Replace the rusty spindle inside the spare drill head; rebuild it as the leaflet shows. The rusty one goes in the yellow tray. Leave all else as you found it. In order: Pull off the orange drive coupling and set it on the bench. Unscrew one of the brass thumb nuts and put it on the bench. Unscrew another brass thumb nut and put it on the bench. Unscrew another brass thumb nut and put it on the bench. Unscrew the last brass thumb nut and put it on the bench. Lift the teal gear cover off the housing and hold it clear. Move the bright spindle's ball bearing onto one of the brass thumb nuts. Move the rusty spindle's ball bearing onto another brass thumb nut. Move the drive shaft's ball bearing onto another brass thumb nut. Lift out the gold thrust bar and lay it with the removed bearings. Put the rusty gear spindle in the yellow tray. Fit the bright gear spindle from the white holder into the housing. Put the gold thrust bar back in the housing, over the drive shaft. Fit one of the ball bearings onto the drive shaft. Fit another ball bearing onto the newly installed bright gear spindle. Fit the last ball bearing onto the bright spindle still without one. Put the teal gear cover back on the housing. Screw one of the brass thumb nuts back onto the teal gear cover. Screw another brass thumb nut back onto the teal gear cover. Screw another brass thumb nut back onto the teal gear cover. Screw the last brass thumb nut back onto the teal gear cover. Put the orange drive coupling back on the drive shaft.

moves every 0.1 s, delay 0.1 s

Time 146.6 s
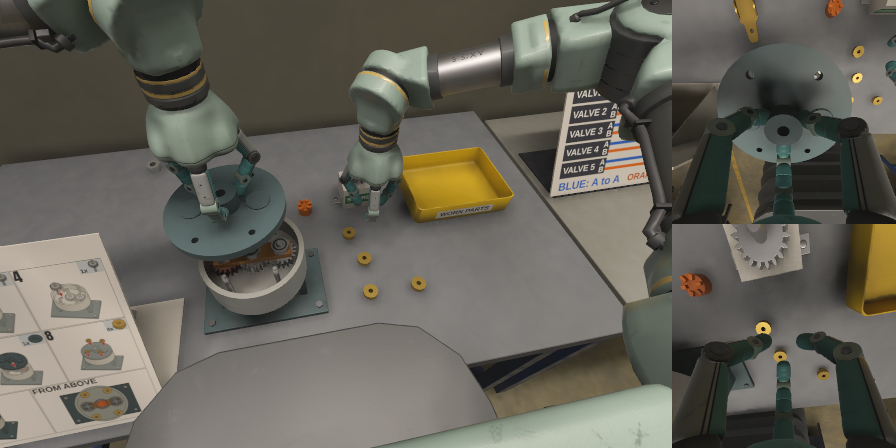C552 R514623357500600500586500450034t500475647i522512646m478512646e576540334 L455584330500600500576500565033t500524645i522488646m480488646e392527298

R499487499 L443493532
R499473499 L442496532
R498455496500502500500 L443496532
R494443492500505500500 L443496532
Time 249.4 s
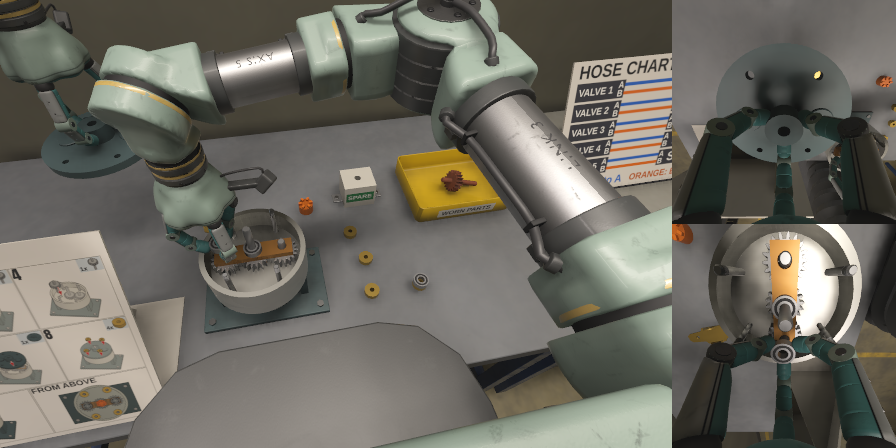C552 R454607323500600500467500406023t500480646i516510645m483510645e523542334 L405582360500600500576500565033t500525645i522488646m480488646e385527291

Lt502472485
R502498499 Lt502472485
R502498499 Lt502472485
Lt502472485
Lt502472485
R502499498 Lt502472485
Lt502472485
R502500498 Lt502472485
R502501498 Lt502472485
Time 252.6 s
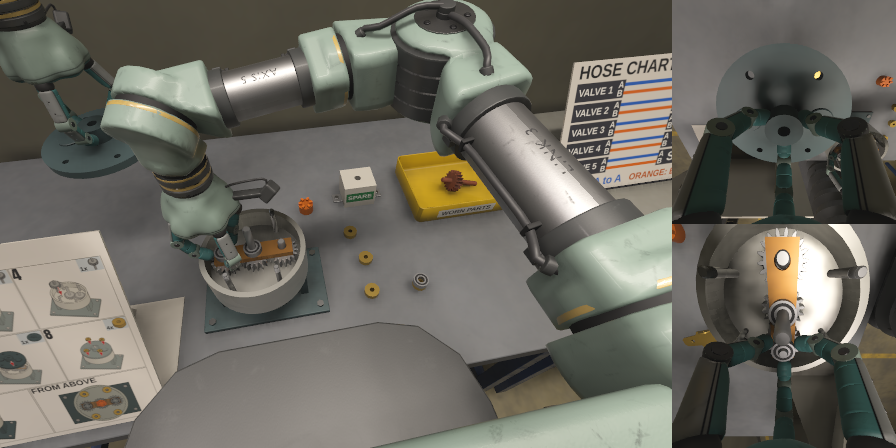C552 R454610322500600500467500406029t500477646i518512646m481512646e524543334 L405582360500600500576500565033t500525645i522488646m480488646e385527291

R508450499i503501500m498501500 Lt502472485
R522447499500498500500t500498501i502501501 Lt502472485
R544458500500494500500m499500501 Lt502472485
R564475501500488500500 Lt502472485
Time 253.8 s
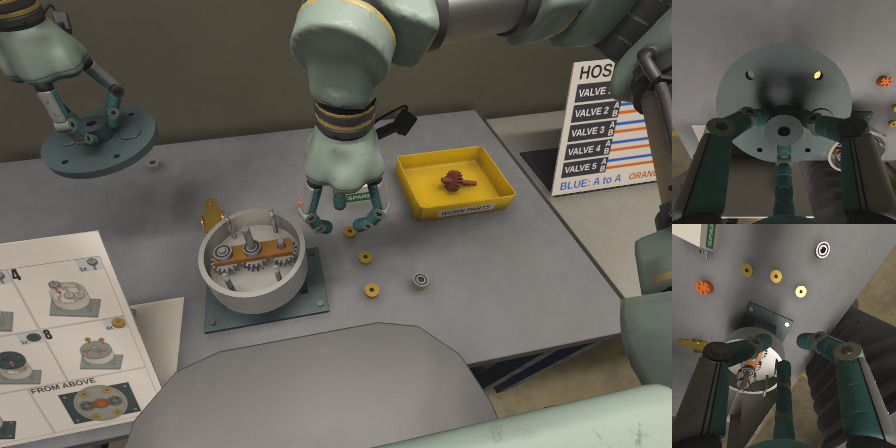C552 R506592324500600501516501401034t500475647i522513647m479512647e579530330 L404582360500600500576500565033t500525645i522488646m480488646e385527291

R574524501499474500500 Lt502472485
R565539501500474500500 Lt502472485
R552554500500474500500 Lt502472485
R538563499500475499500 Lt502472485
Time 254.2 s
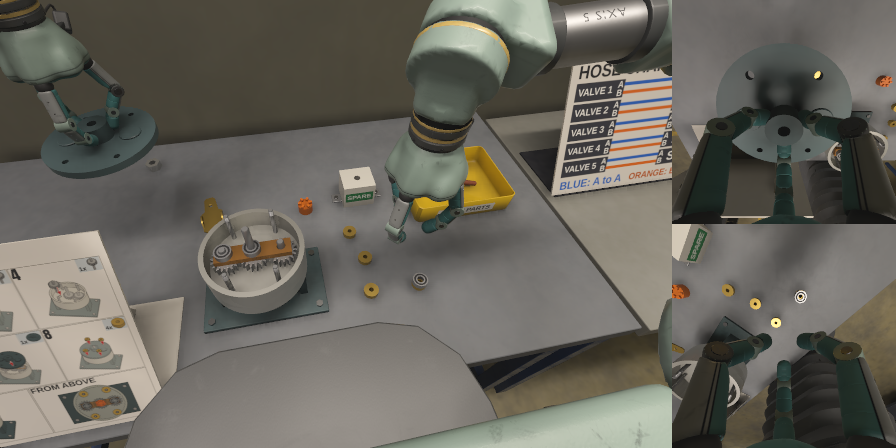C552 R529601325499600500543500410034t500475647i522513647m479512647e601537321 L404582360500600500576500565033t500525645i522488646m479488646e384527291

R524568499500478499500 Lt502472485
R514565499501483499500 Lt502472485
R507554498501490500500 Lt502472485
R503539498 Lt502472485
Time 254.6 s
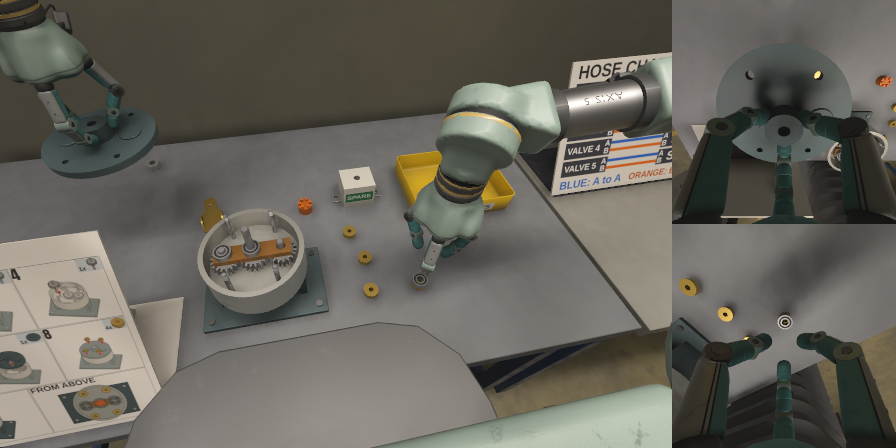C552 R537622326500600500563500422034t500475647i522513647m479512647e605549320 L404582360500600500576500565033t500525645i522488646m479488646e385527291

R501521498 Lt502472485
Lt502472485
Lt502472485
Lt502472485
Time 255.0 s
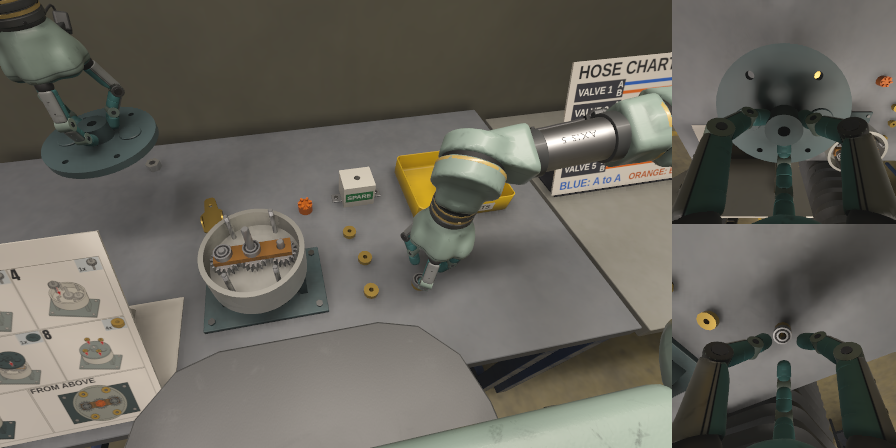C552 R537630325500600500565500424034t500475647i522513647m479512647e605552321 L404582360500600500576500565033t500525645i522488646m479488646e384527291

Lt502472485
Lt502472485
Lt502472485
R500499499 Lt502472485
R499499499 Lt502472485
Lt502472485
Lt502472485
Lt502472485
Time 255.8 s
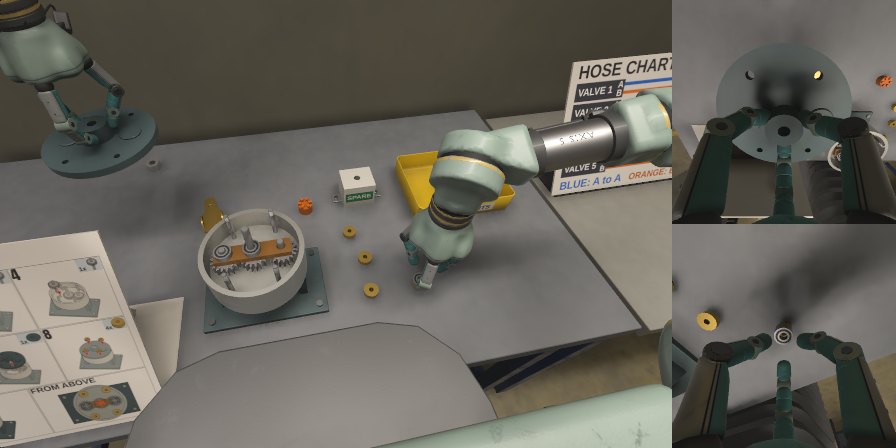C552 R537630325500600500565500424034t500475647i522513647m479512647e605552321 L404582360500600500576500565033t500525645i522488646m479488646e385527291

Lt502472485
Lt502472485
Lt502472485
R500505499 Lt502472485
R500511499 Lt502472485
R500518499 Lt502472485i465524473
R500520499 Lt502472485
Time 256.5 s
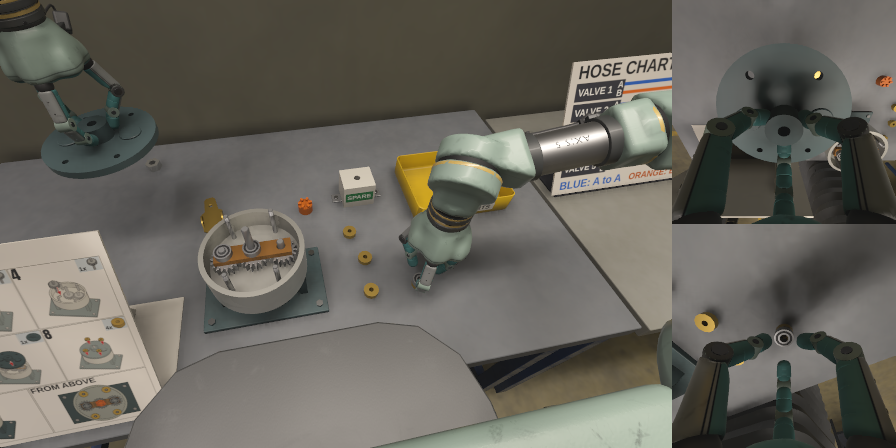C552 R537633326500600500565500424034t500475647i522513647m479512647e604554321 L404582360500600500576500565033t500525645i522488646m479488646e385527292

R500521498 Lt502472485
R500518498 Lt502472485i465524472m529515480
R501513498 Lt502472485
Lt502472485
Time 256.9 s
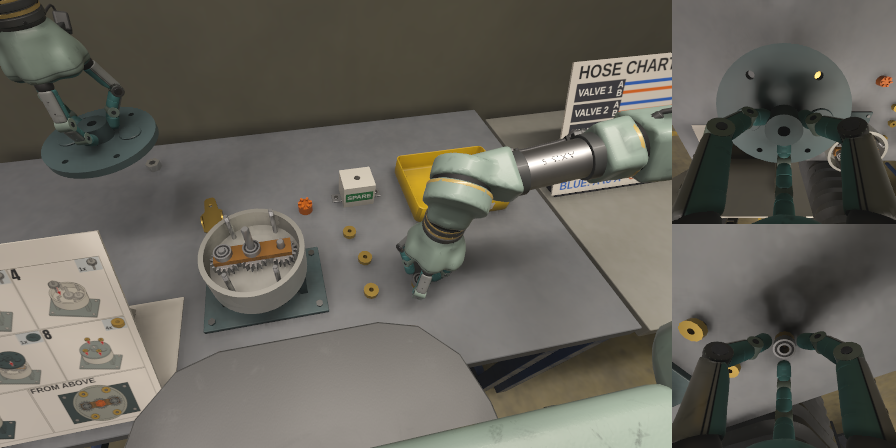C552 R537640325500600500565500424034t500475647i522513647m479512647e603558322 L404582360500600500576500565033t500525645i522488646m480488646e385527291

Lt502472485i465523473
Lt502472485
Lt502472485
Lt502472485
Rt500506500i494496500m505497500 Lt502472485
Ri491495500 Lt502472485
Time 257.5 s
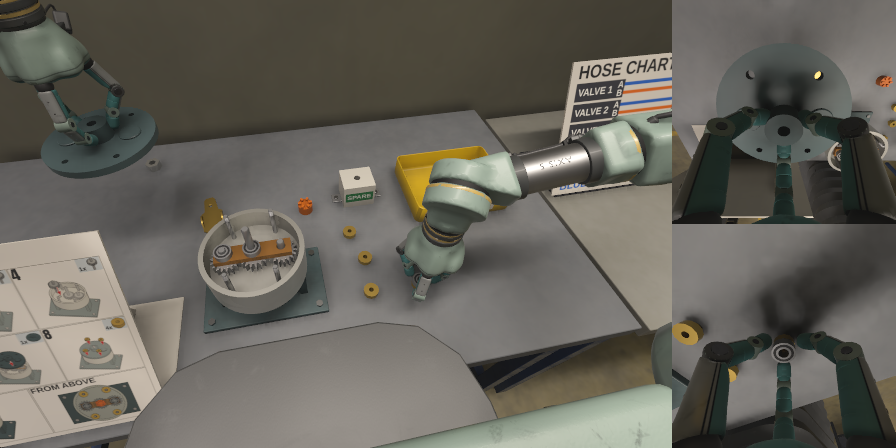C552 R537640325500600500565500424031t500477647i521512647m480512647e604559322 L404582360500600500576500565033t500525645i522488646m480488646e385527291

Rt500506500i496497500m505497500 Lt502472485
Rt500502499i499499499m502499499 Lt502472485
Rt500505498i494497497m507496497 Lt502472485
Rt500508496i490494495m510494495 Lt502472485
R500497499 Lt502472485
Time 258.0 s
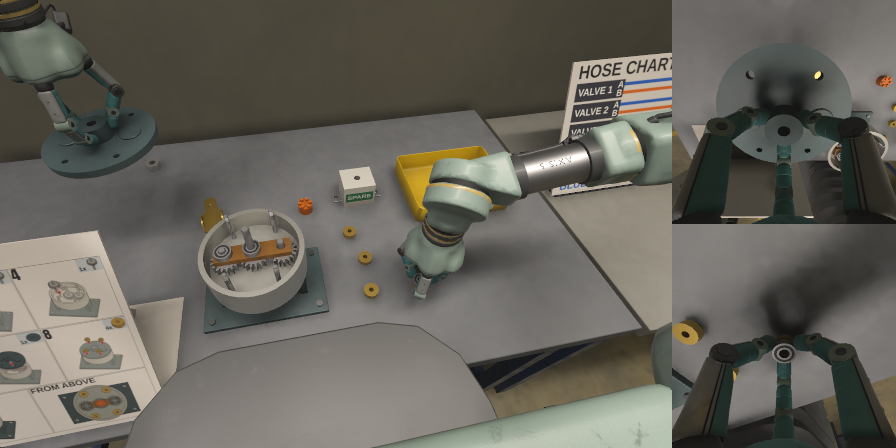C552 R537640325500600500565500424024t500481647i517510647m483510647e604559322 L404582360500600500576500565033t500525645i522488646m480488646e385527291

R500492499t500507497 Lt502472485
R500483499 Lt502472485
R500472499e500481500 Lt502472485i465523472e503500502
R499458499 Lt502472485
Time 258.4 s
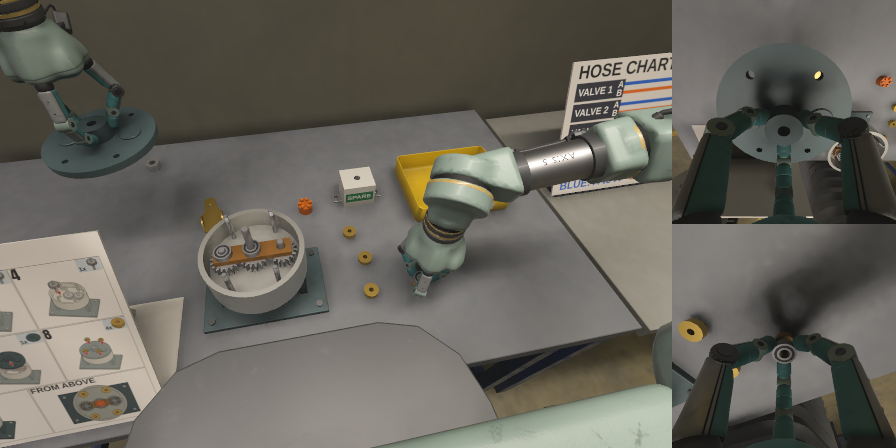C552 R537636325500600500565500424023t500481646i517510647m483510647e604556321 L404582360500600500576500565033t500525645i522488646m480488646e385527291

R497443499 Lt502472485
R492431498 Lt502472485
R486424498 Lt502472485
R476424499t500508496i489494494m511494494 Lt502472485
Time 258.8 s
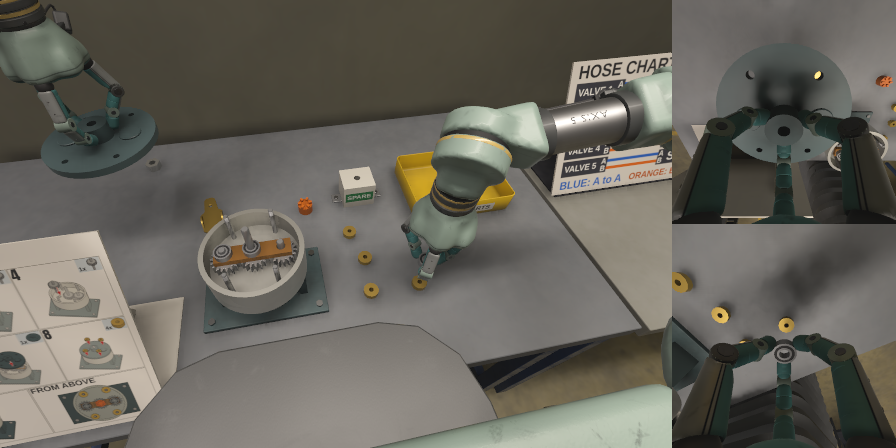C552 R535617326500600501564501424023t500481646i517510647m483510647e604544321 L404582360500600500576500565033t500525645i522488646m480488646e384527291

R465428499t500509496i488493494m512493494 Lt502472485m528516481
R452438499i487493494m513493494 Lt502472485
R439453499e438465523 Lt502472485
R429468499t500508497i489493495m511494495e427475526 Lt502472485
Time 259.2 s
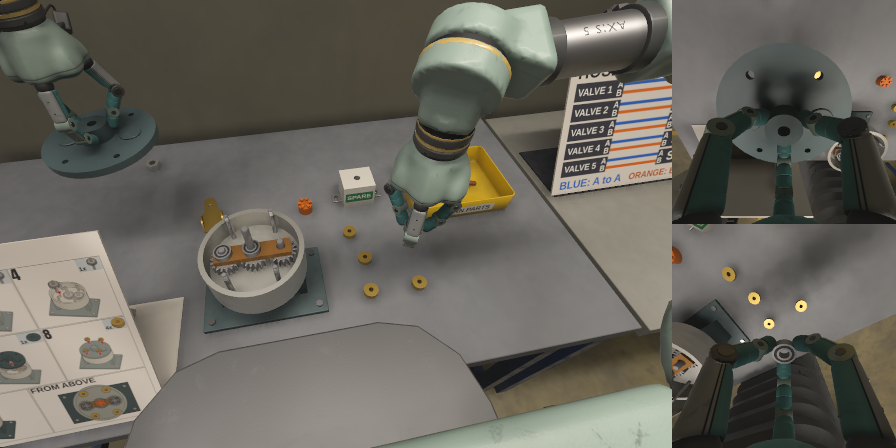C552 R521596326500600500565500424023t500481646i517510646m483510647e591531326 L404582360500600500576500565033t500525645i522488646m480488646e385527292

R422482500t500506498i491495496m509496496 Lt502472485
R420492500 Lt502472485
R419497500t500507497 Lt502472485
R423505499t500508496i489494495m511494495 Lt502472485
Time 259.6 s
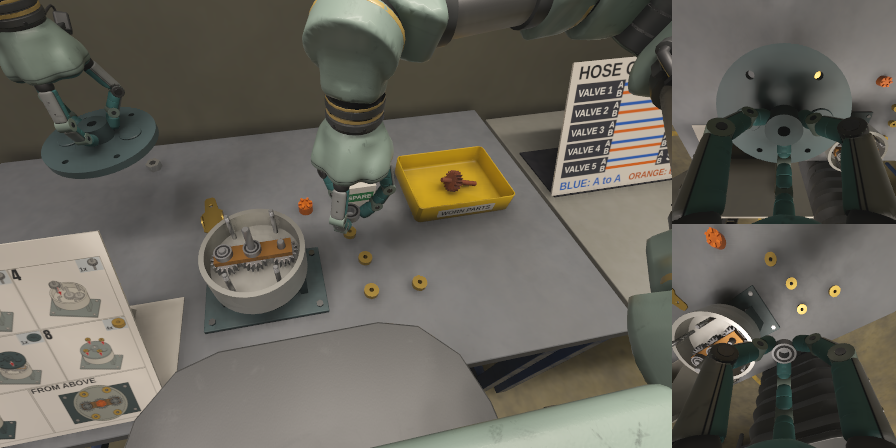C552 R496592327501600500565500424023t500481647i517510646m483510647e566527333 L404582360500600500576500565033t500525645i522488646m480488646e385527291

R431517499t500509496i488493494m512494494 Lt502472485
R447529499t500510496i487493494m513493494 Lt502472485
R469537499 Lt502472485
R487535499t500509496 Lt502472485
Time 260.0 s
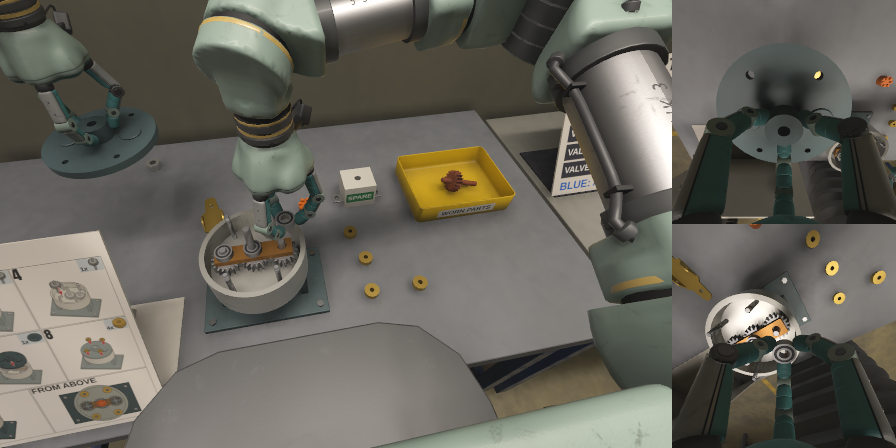C552 R477600327501600500565499424023t500481646i517510646m483510647e546532336 L405582360500600500576500565033t500525645i522488646m480488646e385527291

R498526499 Lt502472485
R501516498t500506498i491495496m509495496 Lt502472485
Lt502472485
R501502498 Lt502472485
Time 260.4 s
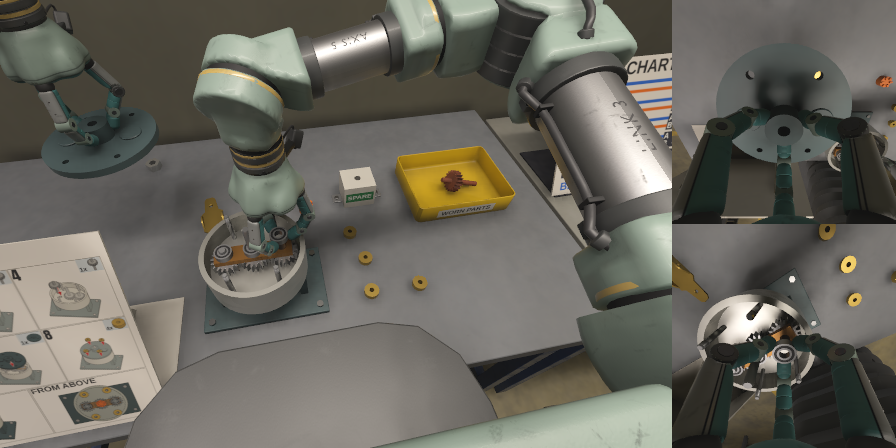C552 R476607327500600500565500424023t500481647i517510646m483510647e544537337 L405582360500600500576500565033t500525645i522488646m480488646e385527291

Rt500507497 Lt502472485
Lt502472485
Lt502472485
Lt502472485
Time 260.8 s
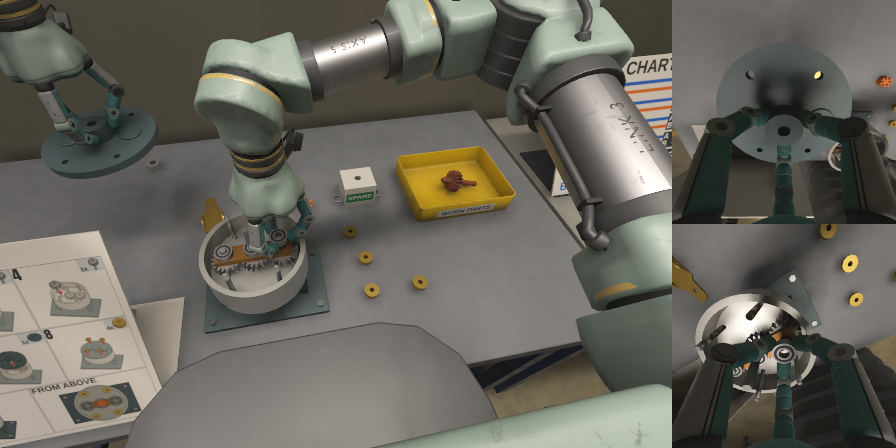C552 R476607327500600500565500424023t500481647i517510646m483510647e544537337 L405582360500600500576500565033t500525645i522488646m480488646e385527291

Lt502472485
R502498498 Lt502472485
R503498498 Lt502472485
Lt502472485
Lt502472485
Lt502472485
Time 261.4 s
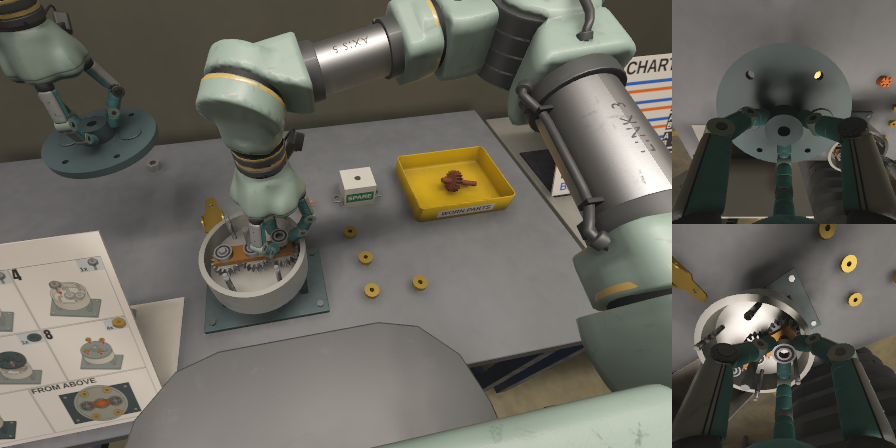C552 R476607327500600500565500424023t500481647i517510646m483510647e545537337 L405582360500600500576500565033t500525645i522488646m480488646e385527291

Lt502472485
Lt502472485
Lt502472485
R501499499 Lt502472485
R501499500 Lt502472485
R501500500 Lt502472485
R501501499 Lt502472485
R501503499 Lt502472485
R501505498 Lt502472485
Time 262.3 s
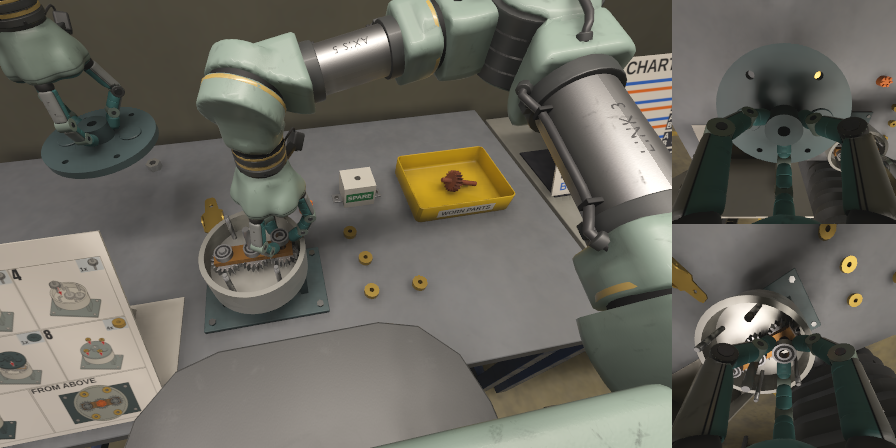C552 R476608327500600500565500424023t500481647i517510646m483510647e545538337 L404582360500600500576500565033t500525645i522488646m480488646e385527291

R501506499 Lt502472485
R501506499 Lt502472485
R501506499 Lt502472485i464523472
R501506499 Lt502472485
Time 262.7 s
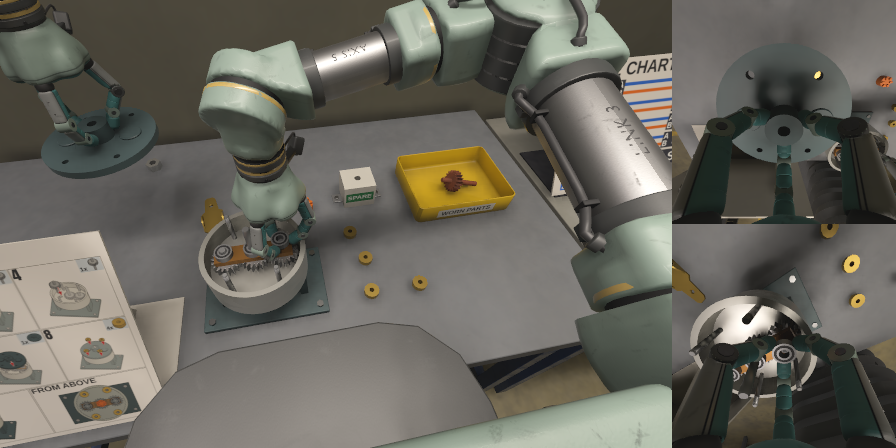C552 R476610327500600500565500424023t500481647i517510646m483510647e544539337 L404582360500600500576500565033t500525645i522488646m480488646e385527291

Lt502472485
Lt502472485
R501499499t500508497i490494495m510495495 Lt502472485
Ri489493495m511495495 Lt502472485
